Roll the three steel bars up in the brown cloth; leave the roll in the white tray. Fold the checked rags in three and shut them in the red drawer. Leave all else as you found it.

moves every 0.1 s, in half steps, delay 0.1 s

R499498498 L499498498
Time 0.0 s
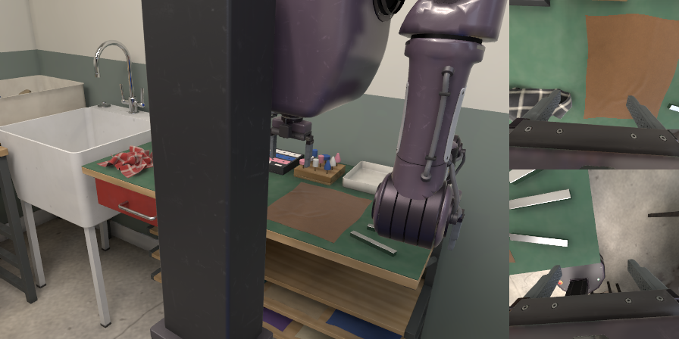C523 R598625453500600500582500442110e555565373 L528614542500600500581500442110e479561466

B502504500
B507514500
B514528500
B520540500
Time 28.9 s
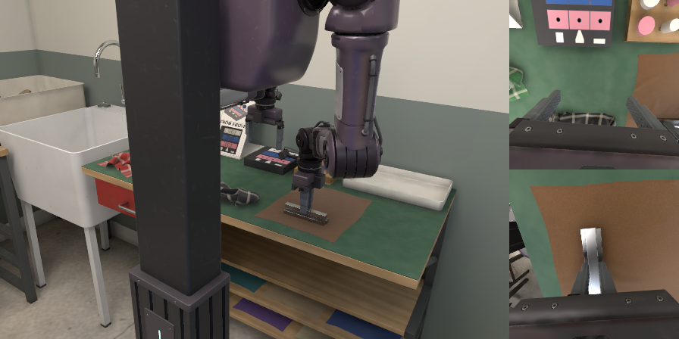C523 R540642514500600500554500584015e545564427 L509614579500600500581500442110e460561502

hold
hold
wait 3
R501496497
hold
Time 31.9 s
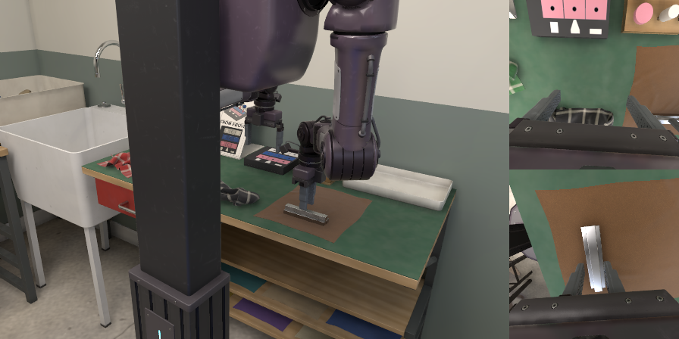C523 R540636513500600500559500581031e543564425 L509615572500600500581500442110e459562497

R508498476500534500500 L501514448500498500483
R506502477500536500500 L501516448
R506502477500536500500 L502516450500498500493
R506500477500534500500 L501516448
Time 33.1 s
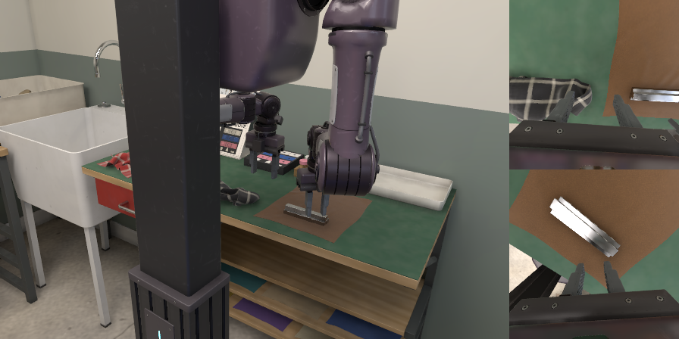C523 R545636499500600500599500515031e539565410 L509625539500600500583500444064e444565478

R506500477500534500500 L499516449500500500493
R506502477500534500500 L499514449
R506502477500536500500 L501516448500498500493
R506502475500536500500 L501516448
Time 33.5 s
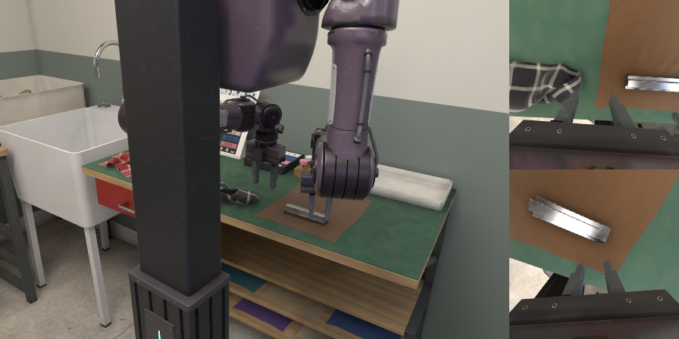C523 R546636493500600500599500484031e536564404 L510629527500600500583500444044e436564475

R506500477499534498500 L500516451500500500493
R506502477499534498500 L499516449
R505504478500534500500 L500516451500498500497
R505506482500528500500 L501520462
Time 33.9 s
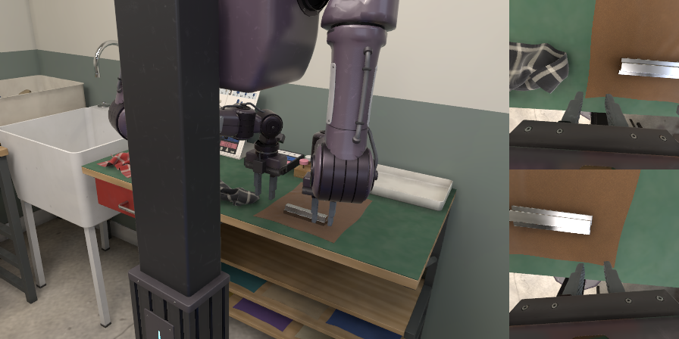C523 R548637489500600500592500461031e536563401 L510633517500600500584500445036e432563475

R505510487500520500500 L499526471
R502516490500512500500 L500530482
R499518494500506500500 L499530489
R499514498 L500522496
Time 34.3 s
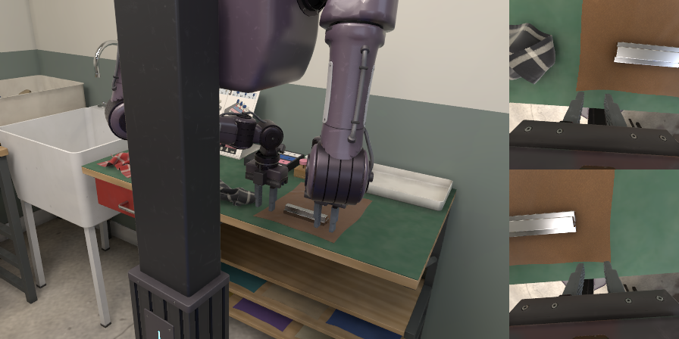C523 R549639486500600500585500447031e533563400 L510638511500600500584500446033e429563476

R499510498 L501514497
L499506498
hold
hold
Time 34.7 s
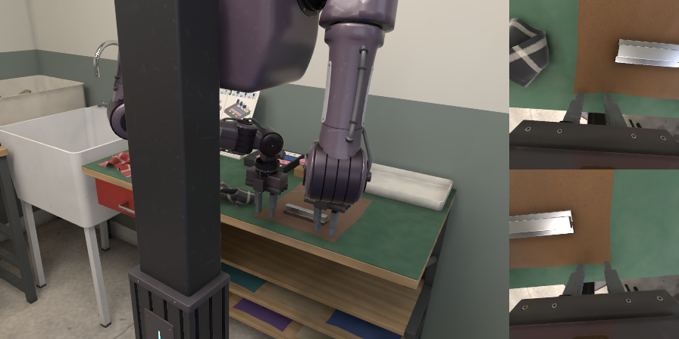C523 R549642486500600500584500446031e533563400 L510642510500600500584500446033e430563477

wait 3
L499498498
hold
hold
R500502500 L500502500
R500506500 L501506502
R499508503 L502508504
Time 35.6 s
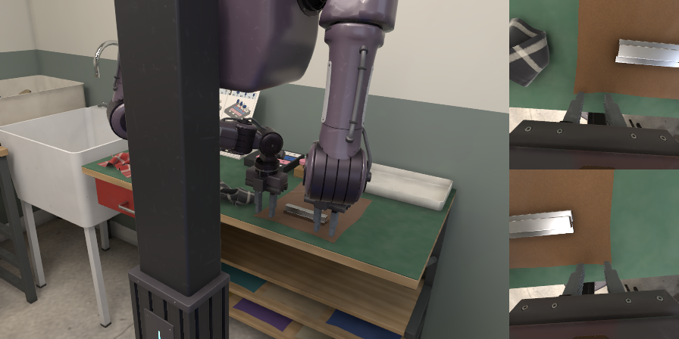C523 R549642486500600500584500446031e533563400 L510642510500600500584500446033e430563477

R499512503 L500512504
R500512500 L502514504
R500512500 L502512504
R500510500 L501508502
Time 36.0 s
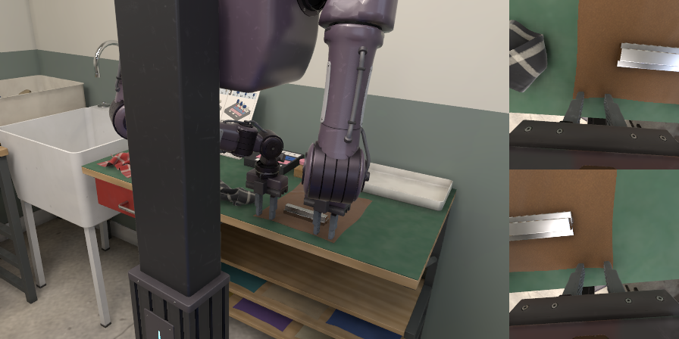C523 R549645486500600500584500446031e532563402 L511645511500600500584500446033e431563477

R499506498 L500506500
R499504498 L499504498500500500497
L499506498
L499506498500500500500
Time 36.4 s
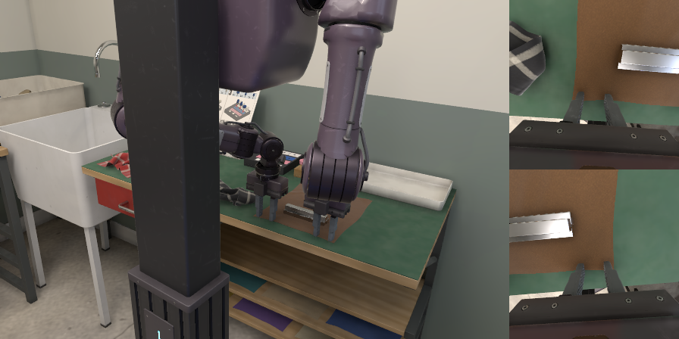C523 R549646487500600500584500446031e532563403 L511646512500600500584500446033e432563478

L499506498500500500509
hold
hold
hold
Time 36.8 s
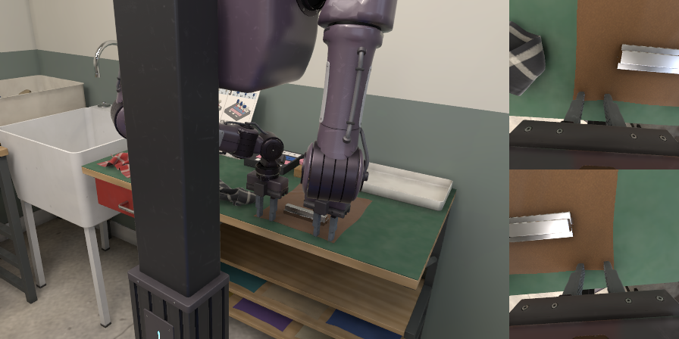C523 R549646487500600500584500446031e532563403 L511646512500600500584500446032e432563478

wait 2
R499504498500500500495 L499506498500500500495
R497502499500500500490 L501504497500500500490
hold
R496502500500500500490 L503502496500500500490
R496500500 L502502495500500500496
R494500501501500502494 L502502495500500500490
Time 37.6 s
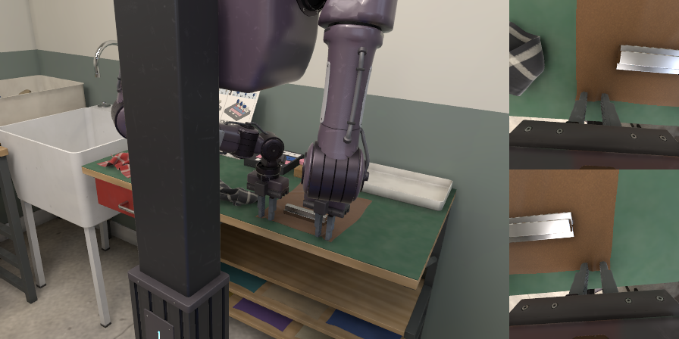C523 R548646487500600500584500446018e533564403 L511646512500600500584500446022e432563478

R494502501 L504502494500500500490
R496500500500500500497 L504502494500500500490
R494500501 L502502495500500500497
R495502503500500500497 L504502494499500498496
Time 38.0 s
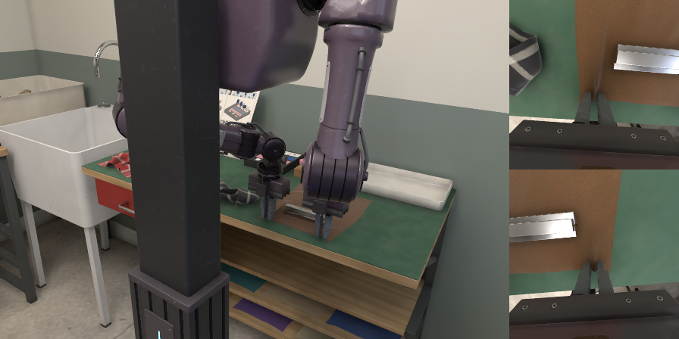C523 R548646487500600500584500446010e532564403 L512646511500600500584500446011e433564478

R494500501
R494500501500500500495 L503502496500500500495
L504502494
R496502502 L504502494
